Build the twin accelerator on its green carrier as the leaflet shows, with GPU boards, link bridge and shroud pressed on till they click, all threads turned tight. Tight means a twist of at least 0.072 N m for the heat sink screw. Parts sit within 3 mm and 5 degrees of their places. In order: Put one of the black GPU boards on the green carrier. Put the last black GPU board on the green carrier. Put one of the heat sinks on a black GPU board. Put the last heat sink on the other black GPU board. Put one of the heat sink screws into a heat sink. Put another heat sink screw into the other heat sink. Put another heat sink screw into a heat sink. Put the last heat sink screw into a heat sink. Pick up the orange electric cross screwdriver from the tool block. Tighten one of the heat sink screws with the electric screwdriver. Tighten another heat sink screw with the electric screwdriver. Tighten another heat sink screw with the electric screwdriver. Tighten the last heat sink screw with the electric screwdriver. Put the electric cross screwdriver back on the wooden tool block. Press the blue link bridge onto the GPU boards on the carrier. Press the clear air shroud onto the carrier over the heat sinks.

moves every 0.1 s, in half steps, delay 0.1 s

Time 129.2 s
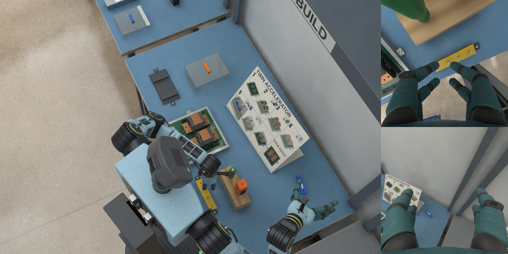C566 R605862345563537568577479440112t519434631i519566631m481566631r481434631e568914283 L521984395500600501494501400019t519518631i519483631m481483631r481517631e460929440

L494566493
L496568499
L496568499
L498566499
L497560501
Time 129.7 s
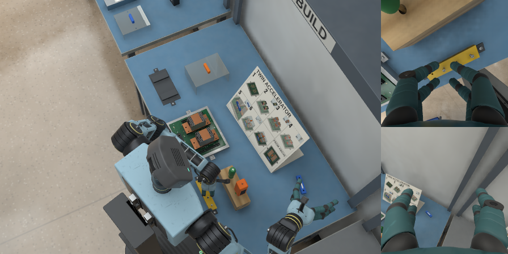C566 R605862345563537568577479440112t519434631i519566631m481566631r481434631e568914283 L521999392500600500492500400019t519518631i519483631m481483631r481517631e460932436

L497554501
L496536500
hold
hold
L497500501
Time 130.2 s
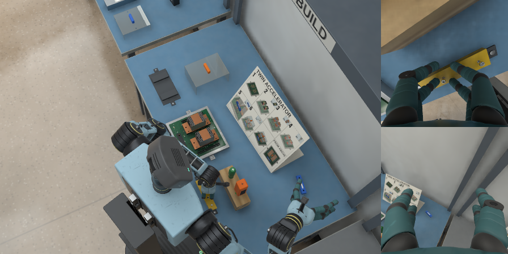C566 R605862345563537568577479440112t519434631i519566631m481566631r481434631e568914283 L521999392500600500492500400019t519518631i519483631m481483631r481517631e460933434

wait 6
L499498502
Lt500495500i500505500m500505500r500495500
L501498503
Lt500495500r500495500
Lt500495500i500505500m500505500r500495500
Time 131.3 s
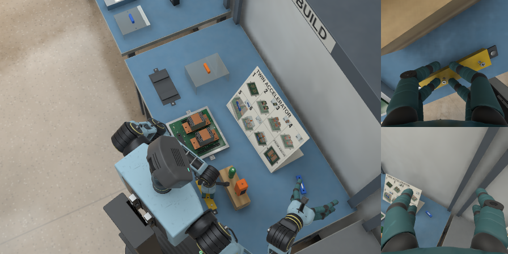C566 R605862345563537568577479440112t519434631i519566631m481566631r481434631e568914283 L522999392500600500492500400011t519514631i519486631m481486631r481514631e461933434

L497500501t500495500i500505500m500505500r500495500
Lt500495500i500505500m500505500r500495500
Lt500495500i500505500m500499500r500500499
Lt500495500i500505500r500501499
Lt500500499i500501500m500504499r500496499
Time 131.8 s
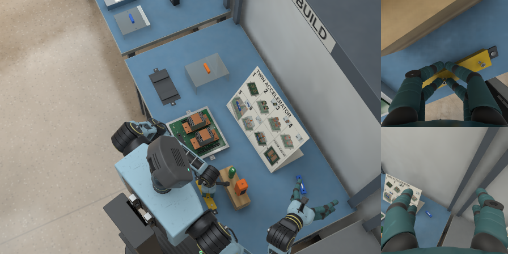C566 R605862345563537568577479440112t519434631i519566631m481566631r481434631e568914283 L522999393500600500492500400000t519507631i519492631m481488632r481511632e461933434

Li500500499m500505499
Lt500499499i500502499m500506499r500494499
Lr500495499
hold
Lt500499500
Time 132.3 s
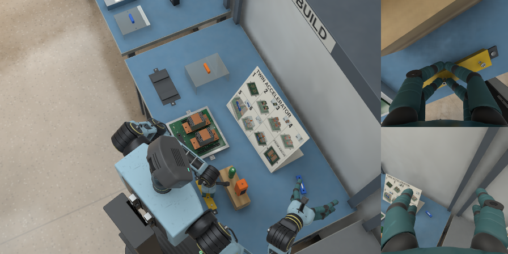C566 R605862345563537568577479440112t519434631i519566631m481566631r481434631e568914283 L522999393500600500492500400000t519507631i519493631m481489632r481510632e461933434

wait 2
Lt500500499i500500499m500503498r500496498
Lt500504500i500496500m500499499r500501499
Lt500509500i500492500m500495499r500505499
Lt500510500i500491500m500494499r500507499
Lt500507500i500493500m500494500
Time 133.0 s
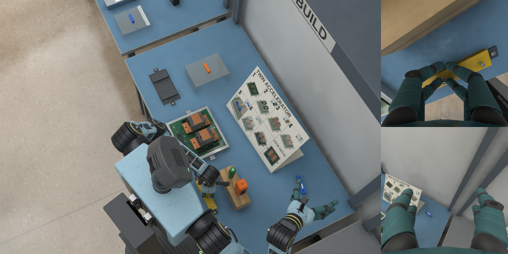C566 R605862345563537568577479440112t519434631i519566631m481566631r481434631e568914283 L522999393500600500492500400005t519511631i519490631m481488631r481512631e461933434

hold
Lm500498500
hold
hold
hold
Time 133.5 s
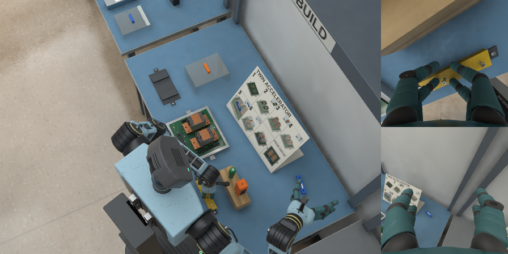C566 R605862345563537568577479440112t519434631i519566631m481566631r481434631e568914283 L522999393500600500492500400019t519517631i519483631m481482631r481518631e460933434

L496500500
L494500500
hold
L494500500
L496500500
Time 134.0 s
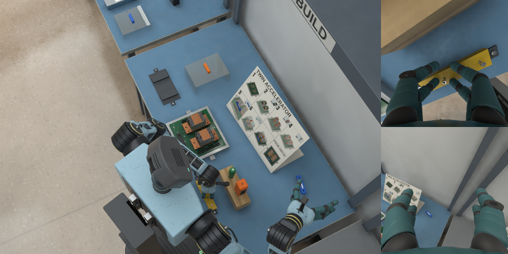C566 R605862345563537568577479440112t519434631i519566631m481566631r481434631e568914283 L521999393500600500492500400019t519517631i519483631m481482631r481518631e460933434

Lt500495500i500505500m500505500r500496500
hold
Li500505500m500505500r500496500
Lt500495500i500505500m500505500r500496500
Lt500495500i500505500m500505500r500496500
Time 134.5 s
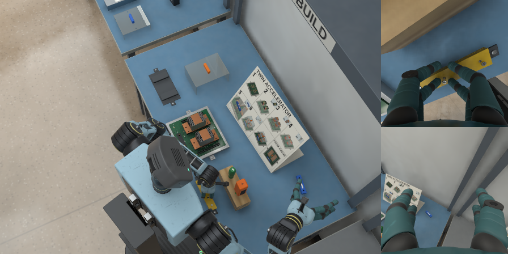C566 R605862345563537568577479440112t519434631i519566631m481566631r481434631e568914283 L521999393500600500492500400009t519513631i519487631m481487631r481514631e460933434

Lt500495500i500505500m500505500r500496500
Lt500495500i500505500m500503500r500498500
Lt500499500i500501500r500499500
Li500501499m500502499r500498499
hold
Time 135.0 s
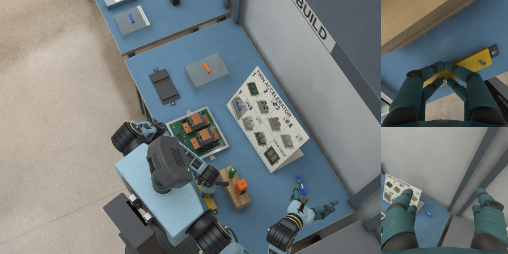C566 R605862345563537568577479440112t519434631i519566631m481566631r481434631e568914283 L521999393500600500492500400000t519507631i519492631m481490632r481512631e460933434

hold
hold
hold
Lt500503500i500498500m500500499r500500499
Lt500507500i500493501m500496500r500503500
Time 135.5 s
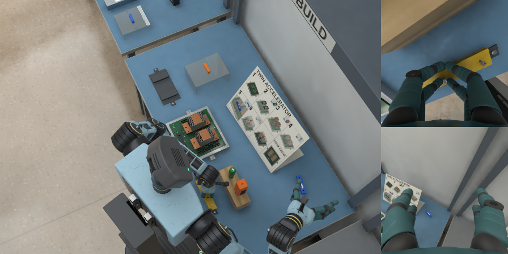C566 R605862345563537568577479440112t519434631i519566631m481566631r481434631e568914283 L521999393500600500492500400000t519508631i519493631m481490631r481512631e460933434

Lt500509500i500491501m500493500r500505500
Lt500507500i500492500r500505500
hold
Lr500502500
hold
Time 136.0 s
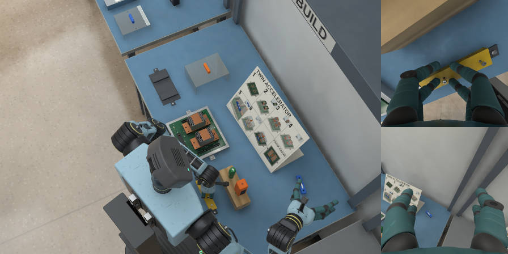C566 R605862345563537568577479440112t519434631i519566631m481566631r481434631e568914283 L521999393500600500492500400018t519517631i519483631m481483631r481517631e460933434

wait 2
L498500499
Lt500495500i500504500m500506500r500496500
hold
Lt500495500i500504500m500506500r500496500
Lt500495500i500504500m500506500r500496500
Lt500495500i500504500m500506500r500496500
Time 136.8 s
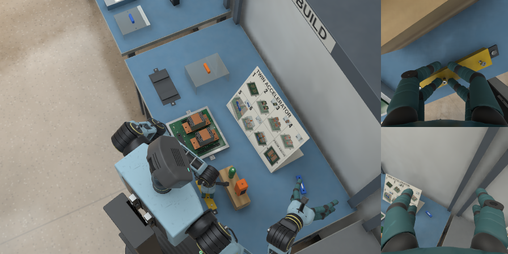C566 R605862345563537568577479440112t519434631i519566631m481566631r481434631e568914283 L521999392500600500492500400008t519511631i519487631m481489631r481513631e460933434

Lt500495500i500504500m500506500r500496500
Lt500495500i500504500m500501499r500501500
Lt500496500i500504500m500500499r500501500
Li500504500
L498500499t500499500i500503500m500502500r500498500
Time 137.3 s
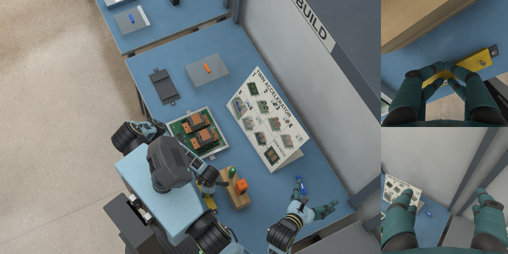C566 R605862345563537568577479440112t519434631i519566631m481566631r481434631e568914283 L521999392500600500492500400000t519505632i519492631m481490631r481514631e460933434

Lt500499499i500501499m500503499r500497499
hold
hold
hold
hold
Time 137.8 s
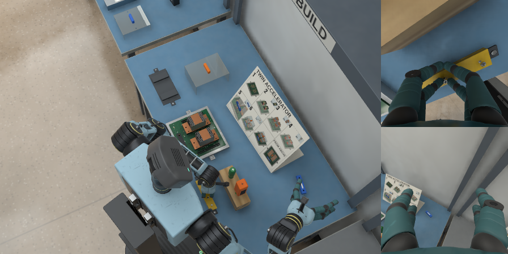C566 R605862345563537568577479440112t519434631i519566631m481566631r481434631e568914283 L521999392500600500492500400000t519505631i519491631m481491631r481513631e460933434

Lt500503500i500499500m500499500r500500499
Lt500508500i500494500m500495500r500503500
Lt500511500i500492500m500492500r500504500
Lt500509500i500492500m500492500r500504500
Li500495500m500495500
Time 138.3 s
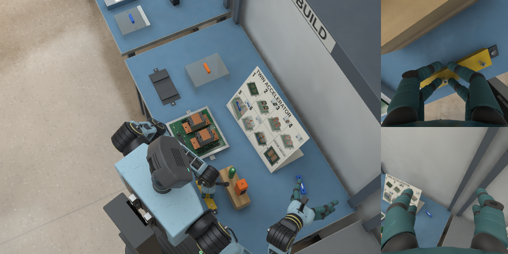C566 R605862345563537568577479440112t519434631i519566631m481566631r481434631e568914283 L521999392500600500492500400015t519515631i519485631m481485631r481516631e460933434

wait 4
L498498499
L501498498
hold
L501500498
hold
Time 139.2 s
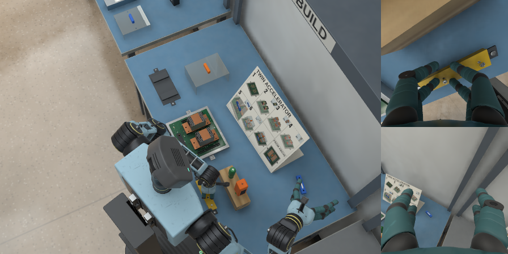C566 R605862345563537568577479440112t519434631i519566631m481566631r481434631e568914283 L522999392500600500492500400019t519517631i519482631m481483631r481517631e461933434

hold
hold
Lt500495500i500505500m500505500r500495500
hold
Lt500495500m500505500
Lt500495500i500505500m500505500r500495500
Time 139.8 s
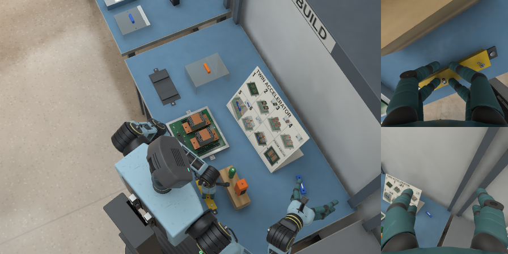C566 R605862345563537568577479440112t519434631i519566631m481566631r481434631e568914283 L522999392500600500492500400013t519514631i519485631m481486631r481515631e461933434

Lt500495500i500505500m500505500r500495500
Lt500495500i500505500m500505500r500495500
Lt500495500i500505500m500500499r500501500
Lt500496500i500505500m500500499
Lt500499500i500501500m500504499r500496499
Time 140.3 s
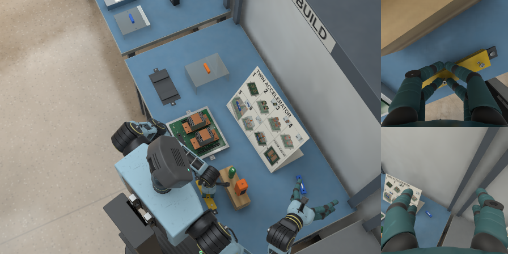C566 R605862345563537568577479440112t519434631i519566631m481566631r481434631e568914283 L522999392500600500492500400000t519506631i519492631m481489632r481512632e461933434

Lt500500499i500501499
Lm500504499
Lr500496499
hold
hold
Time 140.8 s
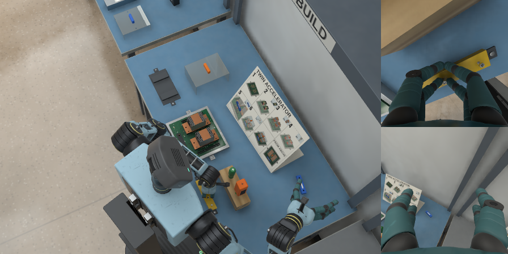C566 R605862345563537568577479440112t519434631i519566631m481566631r481434631e568914283 L522999392500600500492500400000t519507631i519492631m481489632r481511632e461933434

L497490501
L497476501
L497450501e494496510
L498426499
L497400501500498500500
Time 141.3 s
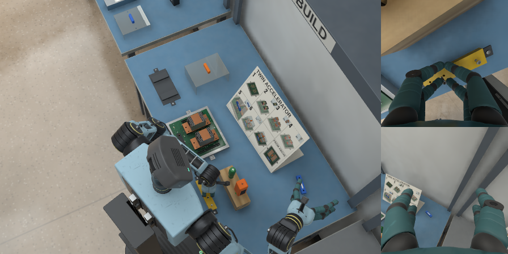C566 R605862345563537568577479440112t519434631i519566631m481566631r481434631e568914283 L522999392500600500492500400000t519507631i519492631m481490631r481511632e460932436

L499384508500496500500
L503388537500488500500
L509404570499480502500
L514434602499470502500e482474542
L517458622499462502500
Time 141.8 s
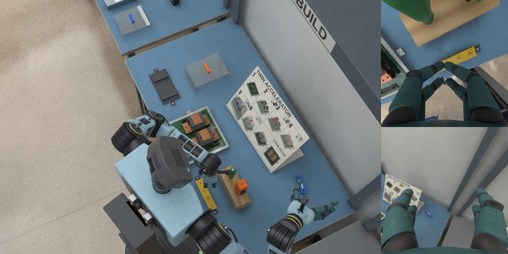C566 R605862345563537568577479440112t519434631i519566631m481566631r481434631e568914283 L523982399501600500499500400000t519507631i519492631m481490631r481511632e459929442

L520476632502458501500
L520482636502458501500
L520482636502458501500
L520484636500458500500
L520484636500458500500
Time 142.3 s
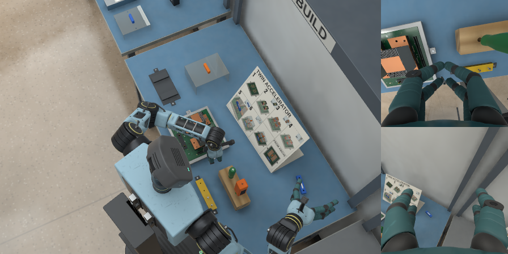C566 R605862345563537568577479440112t519434631i519566631m481566631r481434631e568914283 L528977429500600499531499405000t519507631i519492631m481490631r481511632e454922451

L520484636500460500500
L520482636503460499500e506480517
L520486632503460499500
L516496613503464499500
L512510590503472499500
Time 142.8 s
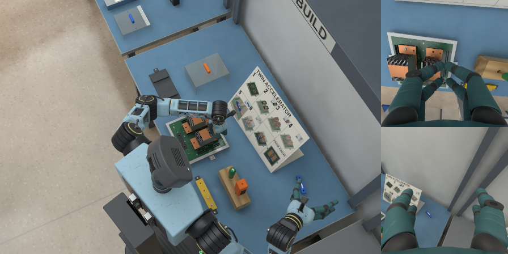C566 R605862345563537568577479440112t519434631i519566631m481566631r481434631e568914283 L532974454500600499555499416000t519507631i519492631m481490631r481511632e455918454

L506520562503480499500
L503526537
L499530519501494498500
L498532510
L499534504500498500500
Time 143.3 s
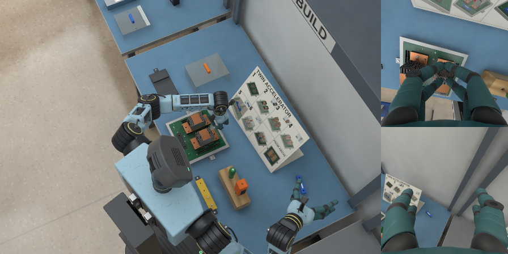C566 R605862345563537568577479440112t519434631i519566631m481566631r481434631e568914283 L534980466500600499565499424000t519507631i519492631m481490631r481511632e458917455

L497534501
L498534499
L498534499
L498534499
L497534501
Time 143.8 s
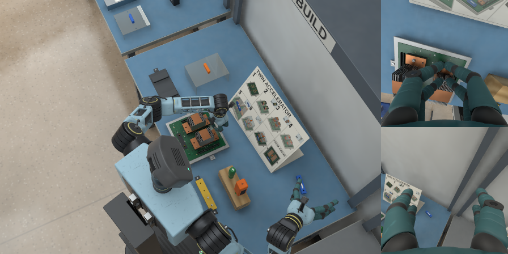C566 R605862345563537568577479440112t519434631i519566631m481566631r481434631e568914283 L534986466500600499565500424000t519507631i519492631m481490631r481511632e459918453

L497534501
L498534499
L498534499
L496532499
L496522499
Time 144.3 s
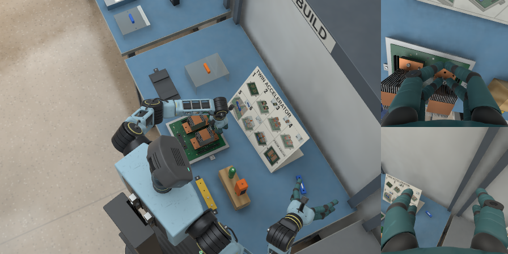C566 R605862345563537568577479440112t519434631i519566631m481566631r481434631e568914283 L534995466500600499565500424000t519507631i519492631m481490631r481511632e461920451

hold
hold
hold
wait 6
L505500498
L513500499
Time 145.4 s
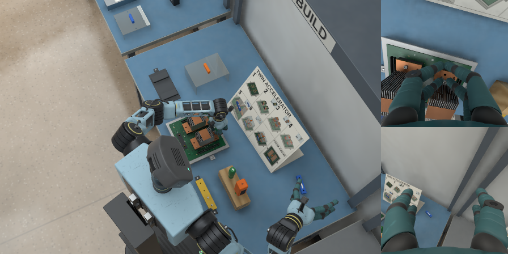C566 R605862345563537568577479440112t519434631i519566631m481566631r481434631e568914283 L534996466500600499565500424000t519507631i519492631m481490631r481511632e461920450

L513500499
L507500498
hold
hold
hold
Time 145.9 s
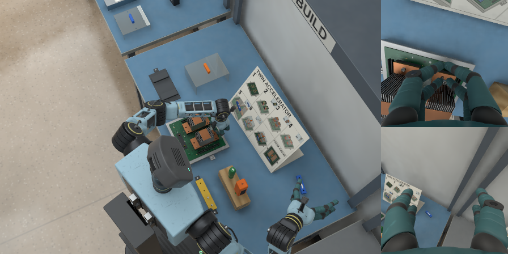C566 R605862345563537568577479440112t519434631i519566631m481566631r481434631e568914283 L536996465500600499565500424000t519507631i519492631m481490631r481511632e464920450

hold
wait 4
L496498505
L496498509
hold
hold
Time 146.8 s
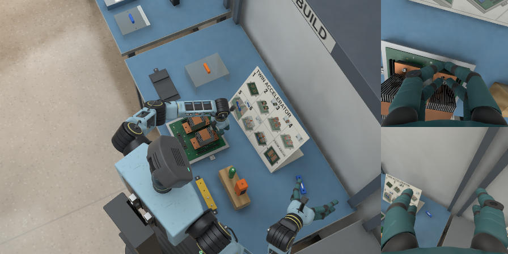C566 R605862345563537568577479440112t519434631i519566631m481566631r481434631e568914283 L536996467500600499565500424000t519507631i519492631m481490631r481511632e464920450

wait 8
L498500495
L497500492
L497500492
hold
hold
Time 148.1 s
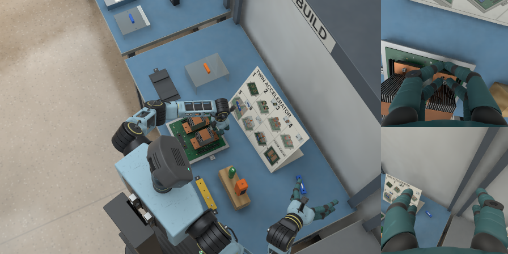C566 R605862345563537568577479440112t519434631i519566631m481566631r481434631e568914283 L536996466500600500565500424000t519507631i519492631m481490631r481511632e463920450

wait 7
L496500499500500494500
L494500500498500482500
L492500499498500478500
L491502501
L492504499
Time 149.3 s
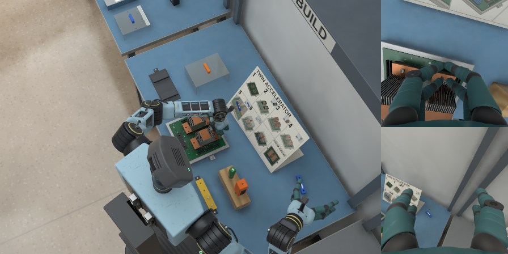C566 R605862345563537568577479440112t519434631i519566631m481566631r481434631e568914283 L535997466507600499565495424000t519507631i519492631m481490631r481511632e459921451

L495506496
L495508496
L494512498
L494514500
L493512502
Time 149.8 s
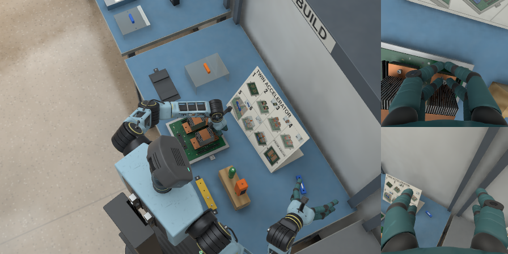C566 R605862345563537568577479440112t519434631i519566631m481566631r481434631e568914283 L535998465510599499564492424000t519507631i519492631m481490631r481511632e457922450

hold
hold
hold
hold
hold
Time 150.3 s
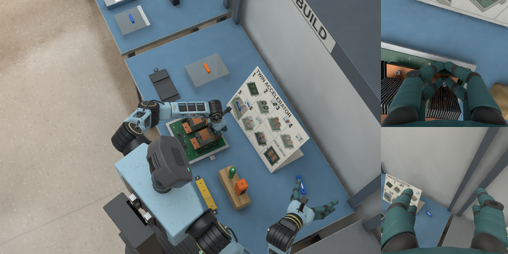C566 R605862345563537568577479440112t519434631i519566631m481566631r481434631e568914283 L534999465510599499564492424000t519507631i519492631m481491631r481509631e457922450

hold
hold
L494492500
L492488499
L492488499
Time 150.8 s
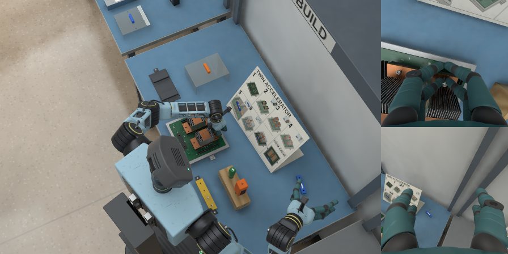C566 R605862345563537568577479440112t519434631i519566631m481566631r481434631e568914283 L534999465510599499564492424000t519507631i519492631m481491631r481509631e457922450

hold
hold
hold
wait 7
L499502502
L499504502
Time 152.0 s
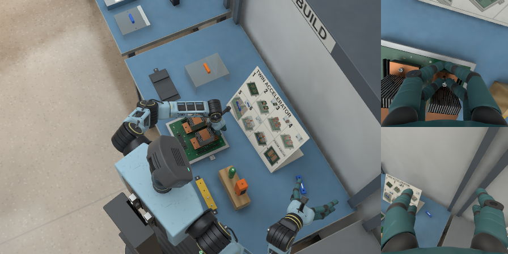C566 R605862345563537568577479440112t519434631i519566631m481566631r481434631e568914283 L533998465510599499564492424000t519507631i519492631m481491631r481509631e456922451

L498504499
L496504499
L495506496
L495508496
L497512497
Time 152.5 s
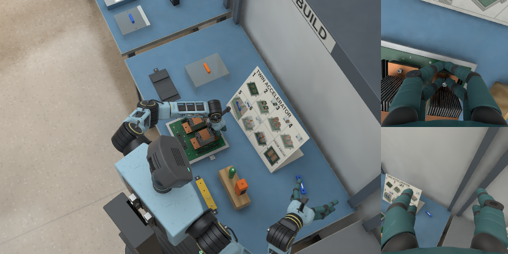C566 R605862345563537568577479440112t519434631i519566631m481566631r481434631e568914283 L533999465510599499564492424000t519507631i519492631m481491631r481509631e456922451

L499510497
hold
L498498499
hold
hold
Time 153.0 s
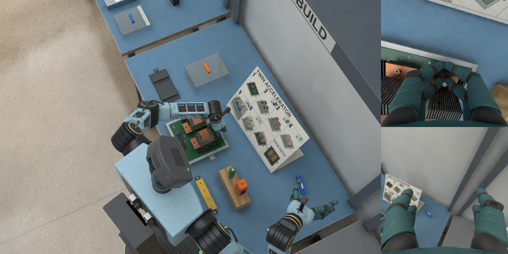C566 R605862345563537568577479440112t519434631i519566631m481566631r481434631e568914283 L533999465510599499564492424000t519507631i519492631m481491631r481509631e456922450

hold
L496500499
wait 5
Lr500499499
Lt500503500i500497500m500498500r500502499
Lt500508500i500493500m500494500r500506499
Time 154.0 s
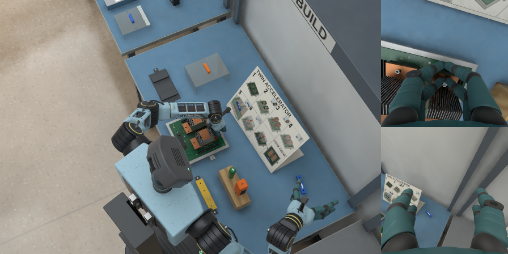C566 R605862345563537568577479440112t519434631i519566631m481566631r481434631e568914283 L533999465510599499564492424000t519507631i519492631m481491631r481509631e456922450

Lt500510500i500491500m500491500r500508500
Lm500491501
Lm500492501
Lm500493501
Lm500493501
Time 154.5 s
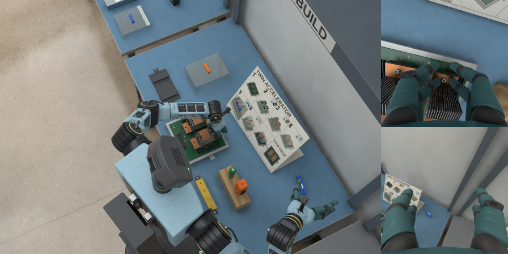C566 R605862345563537568577479440112t519434631i519566631m481566631r481434631e568914283 L533999465510599499564492424018t519517631i519483631m481485630r481517631e456922450

hold
hold
L496490500m500496502
L496476500
L498452499m500499501
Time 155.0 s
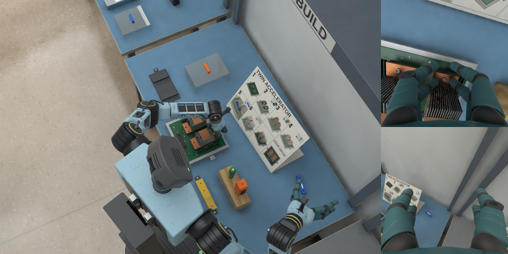C566 R605862345563537568577479440112t519434631i519566631m481566631r481434631e568914283 L533999465510599499564493424018t519517631i519483631m481480631r481518631e456922450

L499428497m500503500
L498400495498498499500
L494386483498490499500m500503499
L487410446499468502500
L478452406500446504500
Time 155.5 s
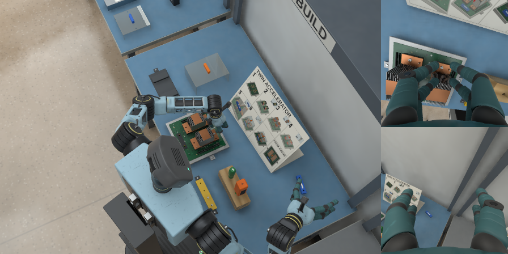C566 R605862345563537568577479440112t519434631i519566631m481566631r481434631e568914283 L533981462511599499569492428018t519517631i519483631m481482631r481518631e450918455

L474498374498428506500
L471528360498420506500e492554448
L470542355498416506500
L471548354498416506500
L470548355496416505500e506550436
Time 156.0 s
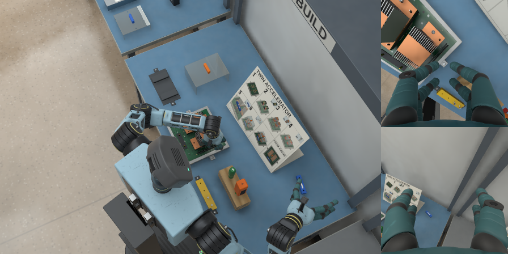C566 R605862345563537568577479440112t519434631i519566631m481566631r481434631e568914283 L527985435506600504597495475018t519517631i519483631m481482631r481518631e448928446

L470548355494416504500e512534451
L469548357494416504500e519524462
L469548357494416504500e529516470
L471548360495418502500e533514470
L470548366495422502500e536512469
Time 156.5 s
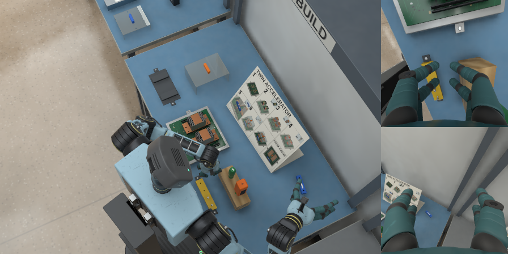C566 R605862345563537568577479440112t519434631i519566631m481566631r481434631e568914283 L522995405502600503594497534018t519517631i519483631m481482631r481518631e452933437

L474550389495434502500e534510472
L479550415495450502500e531504480
L485554449496468500500e528500489
L491552473498482499500e518500492
L495536492
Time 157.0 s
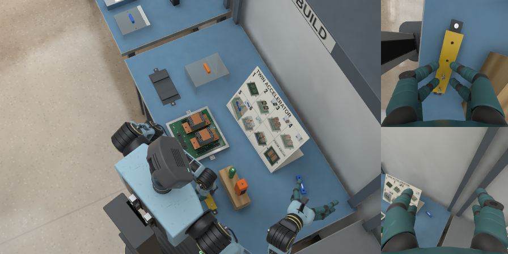C566 R605862345563537568577479440112t519434631i519566631m481566631r481434631e568914283 L518999388500600501577499563018t519517631i519483631m481482631r481518631e458934433

L496518499
hold
hold
hold
hold
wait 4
